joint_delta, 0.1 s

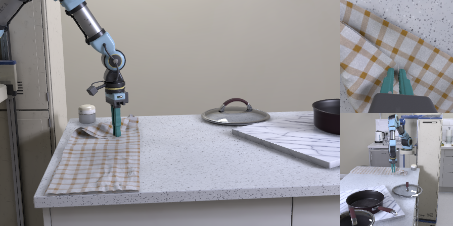R joints 23 39 21 113 -26 31 -12, 644 -184 16, 1 0 -100, 47 -88 0, 9. Torso joints 736. Camera 839 -1785 477, -1 97 -24, 100 1 -1

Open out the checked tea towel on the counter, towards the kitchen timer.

R495499499505500497505495
